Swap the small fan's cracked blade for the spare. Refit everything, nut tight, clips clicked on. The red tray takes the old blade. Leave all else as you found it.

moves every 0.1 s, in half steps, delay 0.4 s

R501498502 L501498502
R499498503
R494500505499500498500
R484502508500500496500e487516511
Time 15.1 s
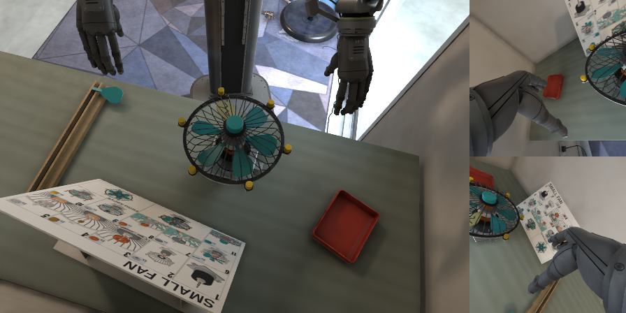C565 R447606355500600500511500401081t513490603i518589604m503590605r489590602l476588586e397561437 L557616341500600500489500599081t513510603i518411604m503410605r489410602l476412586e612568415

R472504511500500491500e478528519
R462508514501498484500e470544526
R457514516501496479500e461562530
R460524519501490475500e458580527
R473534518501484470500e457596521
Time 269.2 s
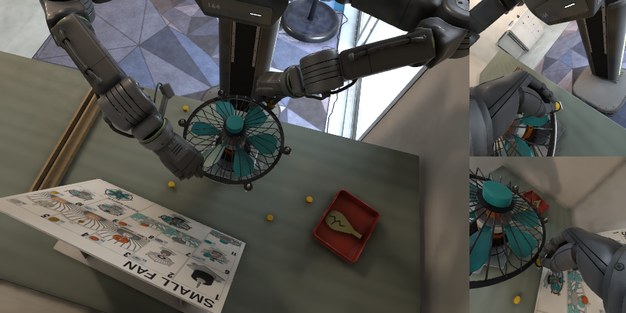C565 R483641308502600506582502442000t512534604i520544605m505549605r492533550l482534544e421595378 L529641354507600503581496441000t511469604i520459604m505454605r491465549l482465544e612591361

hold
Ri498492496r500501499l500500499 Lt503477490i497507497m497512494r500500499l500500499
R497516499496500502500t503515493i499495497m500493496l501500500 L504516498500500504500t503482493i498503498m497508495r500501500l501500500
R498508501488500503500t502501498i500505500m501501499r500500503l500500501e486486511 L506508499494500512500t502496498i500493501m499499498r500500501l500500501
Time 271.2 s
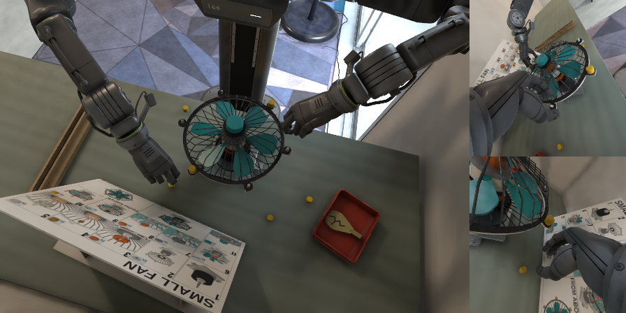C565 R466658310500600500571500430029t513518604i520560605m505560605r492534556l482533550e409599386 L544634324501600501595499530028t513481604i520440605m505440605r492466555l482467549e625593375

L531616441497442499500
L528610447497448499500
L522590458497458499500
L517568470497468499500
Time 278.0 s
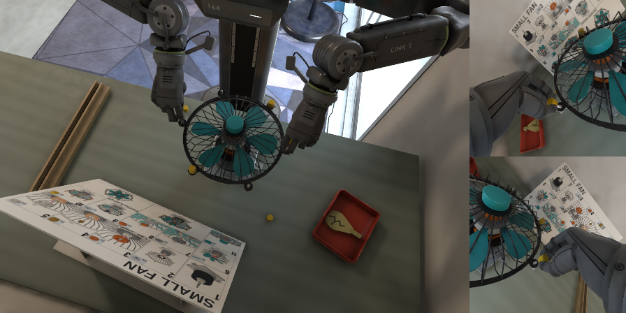C565 R475637339500600500491500400007t512528604i520548605m505547605r491536547l482535542e411571395 L537637322501600500544500590007t513472604i521451605m505454605r491464547l482465543e619590368

hold
R499502503 L499502503
R500506500500502500500 L499506503
R500512500 L501510502
R500514500 L500512500
R501514502500500500500 L502512499
R501512502 L501512502
R499510503 L501510502
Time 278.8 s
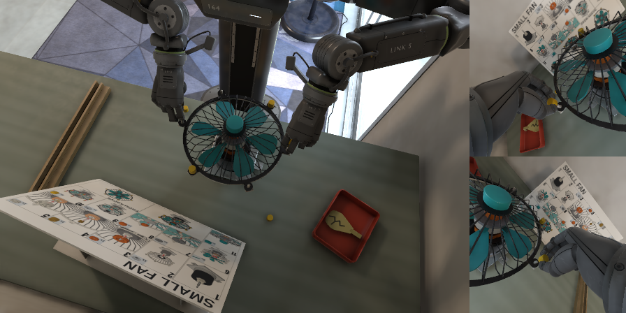C565 R475637339500600500490500400007t512528604i520548605m505547605r491536547l482535542e411572394 L537638322501600500544500590007t513472604i521451605m505454605r491464547l482465543e619590368

R498508501 L499508503
R499506503 L499506503
R499506503 L499504503
R499506503 L499504503
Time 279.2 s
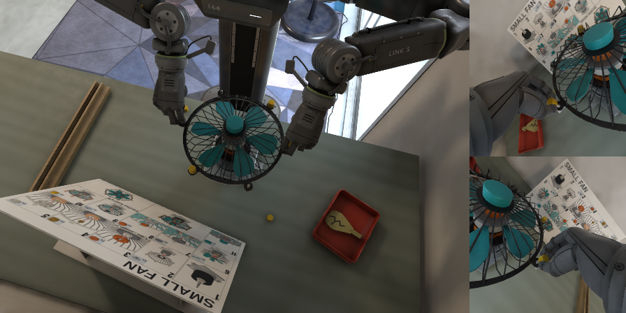C565 R475639339500600500490500400007t512528604i520548605m505547605r491536547l482535542e411573393 L538639321501600500544500590007t513472604i521451605m505454605r491464547l482465543e619591368

R499506503 L501506502
R499508503 L499508503i498508497r500499500
R499508503 L499508503
R499508503 L499508503
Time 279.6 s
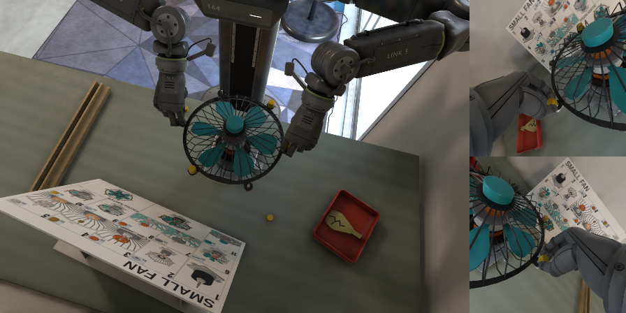C565 R475641339500600500490500400007t512528604i520548605m505547605r491536547l482535542e411573393 L538641321501600500544500590007t513472604i521451605m505454605r491464547l482465543e619592368

R499506503 L499506503
hold
Rt500513496
hold
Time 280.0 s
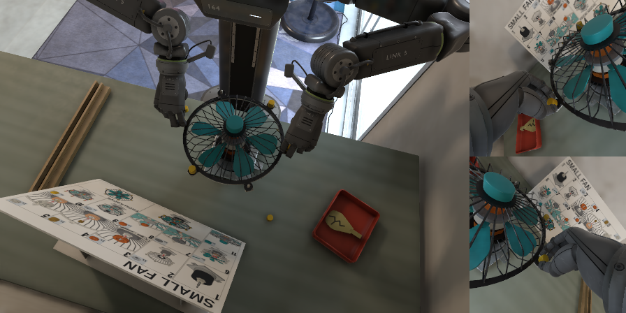C565 R475642339500600500490500400007t512528604i520548605m505547605r491536547l482535542e411574392 L538642321501600500544500590007t513472604i520452605m505454605r491464547l482465543e619592368

hold
Rt500507498i499495498m500496498 Lt500493498i499504499m500505498
R499500503t501500500i500501500m500500501 Lt499500500i500501500m500501500
Rt501500500m500501500 Lt500501500i500499500m500499500
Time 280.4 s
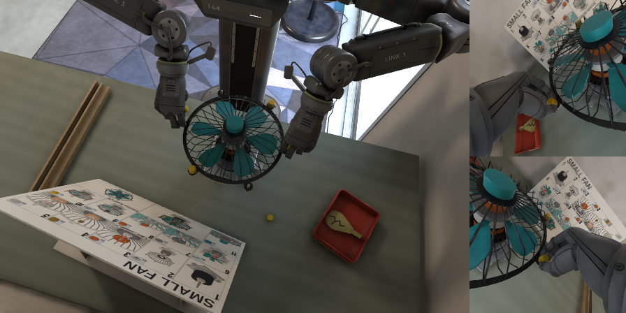C565 R475643339500600500490500400008t512528604i520548605m505547605r491536547l482535542e411575392 L538643321501600500544500590007t513472604i520452605m505454605r491464547l482465543e619592368

Rt500499500i500502500m500502500 Lt500501500i500498500m500498500
Rt500499499i500502500m500502499 Lt500501500i500497500m500498500
Rt500498500i500503500m500503500 Lt500502500i500497500m500497500
Rt500496500i500504500m500504500 Lt500504500i500495500m500491500r500502502l500501503
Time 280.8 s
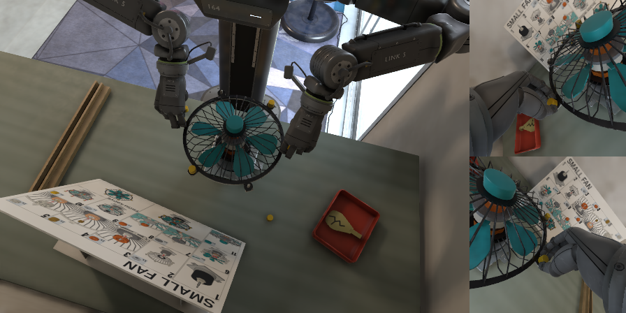C565 R475643339500600500490500400010t512526604i520549605m505548606r491536547l482535542e411575392 L538643321501600500544500590009t513474605i521451605m505453606r491464547l482465543e619592368

Rt500497500i500504500m500505500r500499501l500500501 Lt500503500m500493500r500501502
Rt500499500i500503500m500505500l500499503 Lt500501500r500502506l501502505
Rm500503500r500498505l501498505 Li499499500r500500504l500501502
R498496501501500497500r500499504l500499503 L501496502503500501500r500500502l501502503
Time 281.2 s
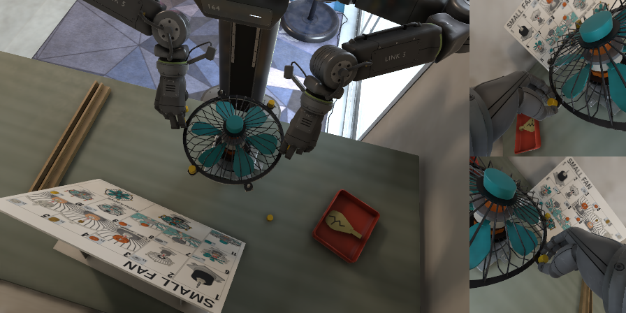C565 R475643339500600500490500400013t512525604i520552605m505550605r491536547l482535542e411575392 L538643321501600500544500590013t513475605i521448605m505451606r491464547l482465543e619592368

R498490501501500493500 L499490503506500504500r500500502l501501502
R498486501504500489500r500500502l500500501 L498486501508500507500
R499484503504500489500 L498484501509500509500l500500501
R499486503504500489500r500500502l501500501 L498488501508500507500r500500502l500500501
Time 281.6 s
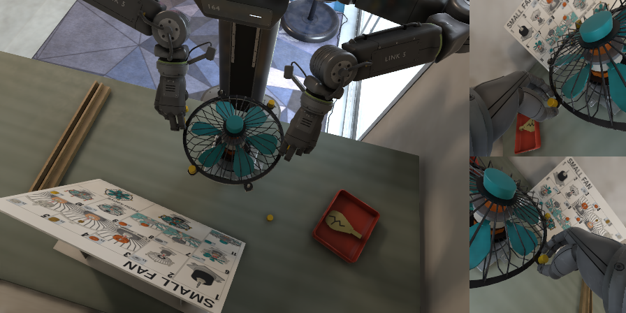C565 R475643339500600500490500400020t512522604i520555605m505556605r491535549l482534545e411575392 L538643321501600500544500590021t513478605i520444605m505444606r491466552l482467547e619592368

Rl501500501
Rr500500502l501500501 L499496503
Rl500500501
Rt500504500i500495500m500495500r500500502l500500502 Lt500494500i500505500m500506500
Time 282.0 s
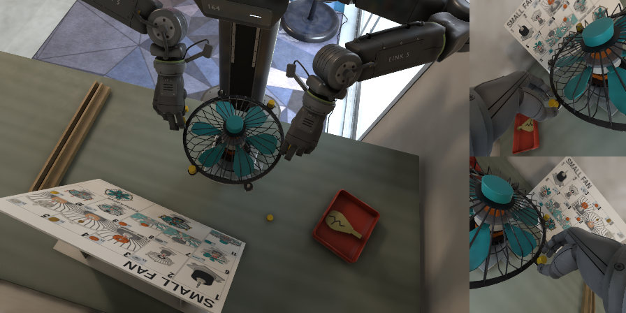C565 R475641339505600502490502400020t512523604i520556605m505556605r491534552l481533547e409575394 L537641321497600504544497590021t513477605i520444605m505444606r491466554l482468549e620592369

hold
Ri500495500m500495500 Li500505500m500506500
Rt500503501i500494500m500495500 Lt500495500i500506500m500506499
Rt500503501i500495500m500495500 Lt500495500i500505500m500506500
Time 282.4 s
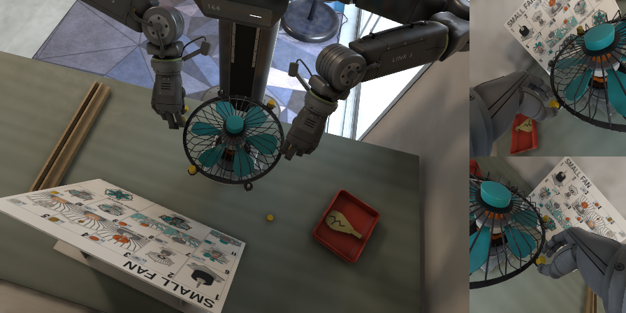C565 R475641339507600503490503401020t512523604i520556605m505556605r491534554l482533548e408575395 L537641321496600506544496590021t513477605i520444605m505444606r491466555l482468550e620592369

Rt500504500i500494500m500495500 Lt499500500i500506500m500501500
Rt500500499i500494500m500500499 Lt500495498i500503499m500503498
Rt501509497i499496498m499496498 Lt500490496i499504498m500505497r500500499l500499499
R501502502r500500498l501500498 Li499502499r500500498
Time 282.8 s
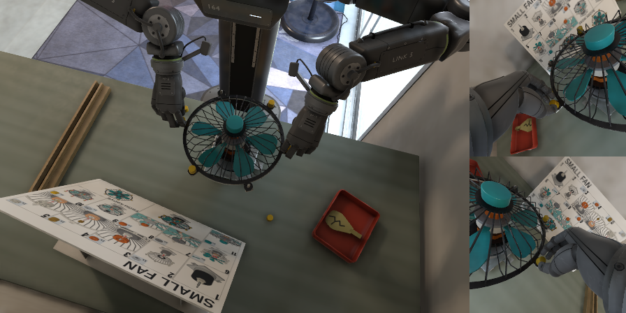C565 R475641339507600503490503401010t512527605i520549606m505549605r491534555l482533550e408575395 L537641321496600506544496590008t513472605i520451606m505451606r491466555l482468550e620592369

R499504503t501509498i499497498e504496498 L501504502i499503499l500499498
R499508503m500496498r500500497 L501506502t501492498m499506498r500500498
R499510503t501507498i499498499m500495498l500500498 L501510502t501491497i499504498r500500498l501500498
R499514503t501508497i499497499r500500498 L501512502t501490497m499507497r500500498
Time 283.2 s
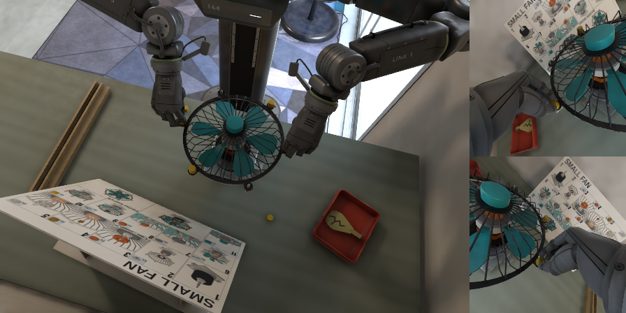C565 R475641339507600502490503401005t513529604i520545606m505548605r491534555l482533550e408575395 L537641321496600506544496590002t513468604i520454605m505452605r491466555l482468550e620592369

R501518502t501510497m500494498r500501498 L501516502t501489496i499504498r500500498l500500498
R501520502 L501518502t501487495i499505498m500508496
R498524501t501512496i499495498m500493497r500501498l500501499 L501520502
R498524501 L501522502t502485495i499506498m500509496r500499498l500499499
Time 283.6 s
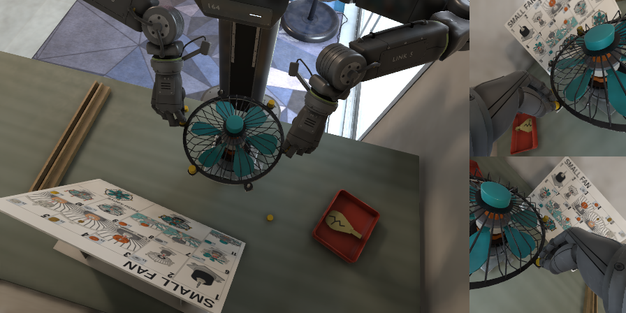C565 R475641339508600502490503401001t513532604i520544604m505547605r491534552l482533547e408575395 L537641321496600506544497590001t513467604i519456605m505452606r492466552l482467547e620592369

Rt501514494i498494497m500491496r500500498l500501498 Lt502484494
Lt502483493i499507497m499510495l501499499
Rt502516493i498493497m499490495 L500522500
Lt503481492i498508497m499512494r500499499l500500499
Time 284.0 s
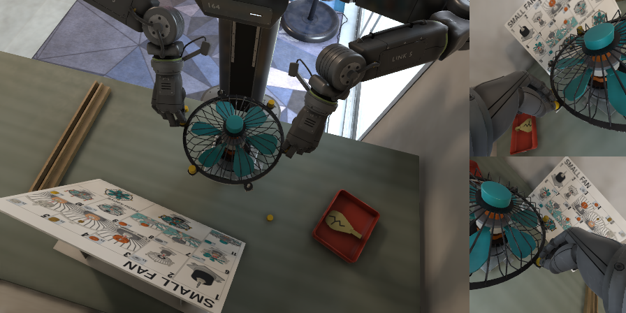C565 R475641339508600501490502400000t513533604i520544605m505548605r492535550l482534546e408575394 L537641322495600505544497590001t512467604i519456604m505452606r492466551l482467546e620593369

Rt502518492i498492496m499489494r500501499l500501499
R498522501502500504500 L500520500501500497500t503481492r500500499l500500499e496498497
R501514502500500509500t501511495i499497498m500494496r500500501l500500501 L500514500495500494500t502489495i499503498m500506496r500501501l500500501e496494497
R501506502497500517500t500497500i501507501m501504499r500499504l500500502 L501506502490500489500t501503499i501492500m501496498r500502503l501502502
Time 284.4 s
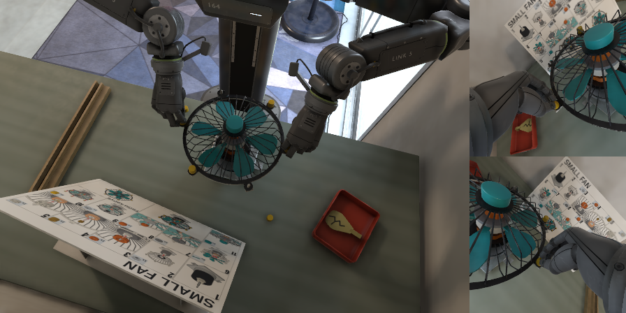C565 R475641339508600501490502400000t513533603i520544604m505548605r492535549l482534544e408575394 L537641322495600505544497590000t512466604i520456604m504452606r492465549l482465545e620593369

R501496502t500487501i502514501m501511500r500497505l500499503 L501494502490500489500t501514501i502485501m501489500r500501506l500501504
R499484503t500484502i502516502m501512501r500499505 L500482500t501516501i500484501m501488500r500501505
R498470505499496503500t500482502i500513501r500500504l500499502 L498470496496502497500t500519502i499487501l500500502
R498462514498488501500t500489501i499505500l501499503 L496462495497510499500t500510501i499496500r500500502l500500501
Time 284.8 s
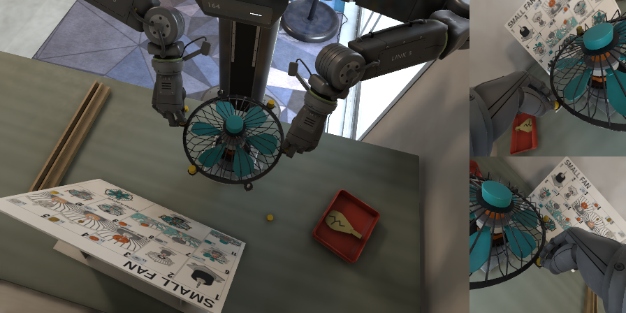C565 R475641339507600501490502400000t513533603i520544604m504548605r492536548l481535544e409575394 L537641322496600504544498590000t512466604i520456604m504452606r492465548l482466544e620592368

R496466529498466501500t500498500i499500500m500501500r500500501l500500501 L490466476498530501500t500502500m500499500l501500502
R495478540500442500500t500502500l501499502e454502551 L486476449500552500500t500498500
R493488550500420500500l500500501 L481488423502572499500
R492496557500408500500 L478498408500582500500
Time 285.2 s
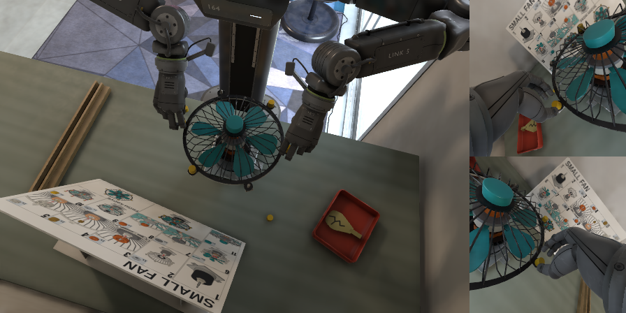C565 R475639339500600500491500400030t513518604i521561606m505560606r492534555l481534547e410572395 L537639321501600500545499589030t513482604i520439605m505440605r492466554l482467548e619590368

R490500562500402500500l500500501 L475508403498588501500
R491504564500400500500 L477520402498590501500
R491508564499400498500 L480548417497580504500
R491518564499400498500 L483578433497566504500e427548440
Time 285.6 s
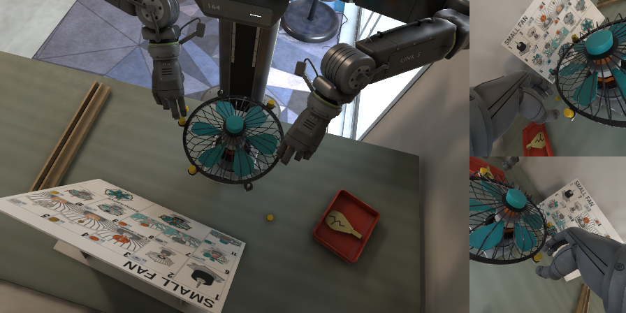C565 R474635345500600500524500403029t513518604i520560606m505560605r492534555l482533549e402573404 L535635312502600501569498572030t513482604i520440605m505439605r492466555l482467550e615590364

R492542562499402498500 L488606452497548504500e441554455
R493568559501406497500 L492616466498534501500
R494596556502412499500 L496614478497524499500
R494614552502420499500e495572480 L497602484497518499500
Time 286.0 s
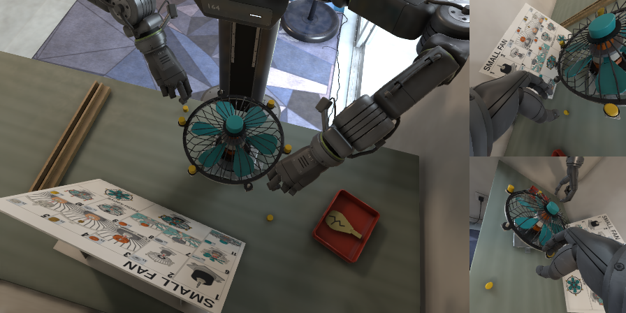C565 R473636356499600500572500431029t513519604i520560606m505560605r492534555l482533550e393581413 L532640297501600501595498532029t513482604i520440605m505439605r492466555l482467550e604595354

R495620545500432500500e501564475 L499582489497512499500
R497612535500446500500e505554473 L498558492498510501500
R497588526500464500500 L499532498
R500564518500478500500 L500514500
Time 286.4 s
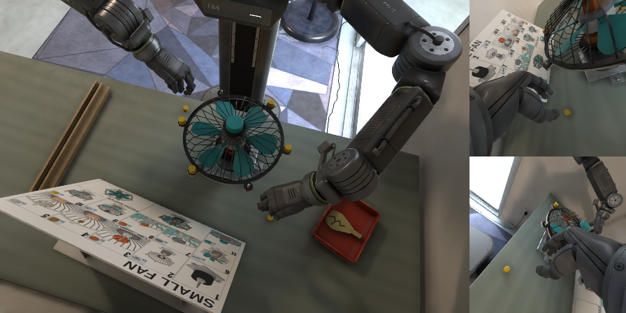C565 R471647365500600499597500477029t513519604i520560606m505560605r492534555l482533550e390592413 L530658291501600501599499512029t513482604i520440605m505439605r492466555l482467550e597605349

R500538509500488500500 L501504502
hold
hold
R499500503
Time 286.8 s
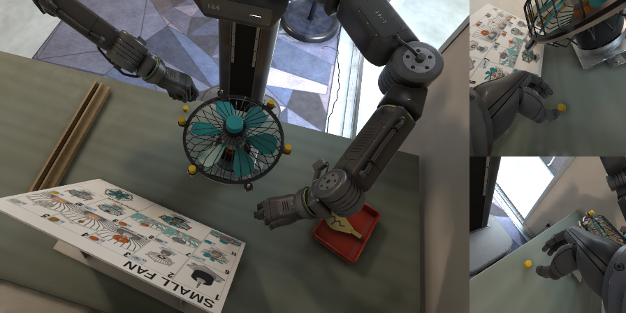C565 R471665370500600500600500506029t513519604i520560606m505560605r492534555l482533550e391600409 L530668289500600500600500507029t513482604i520440605m505439605r492466555l482467550e594609348

hold
hold
hold
R501512502 L501512502
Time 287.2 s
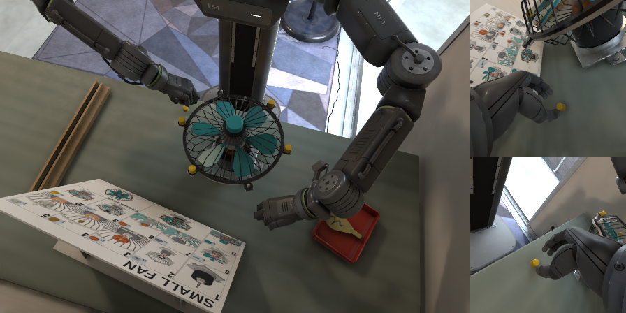C565 R471668371500600500600500510029t513519604i520560606m505560605r492534555l482533550e391601408 L530668289500600500600500507029t513482604i520440605m505439605r492466555l482467550e594609348

R503524501 L501524502
R503536501 L501536502
R503538501 L501538502
R501536502 L501536502
R501528502 L501528502
R501518502 L499518503
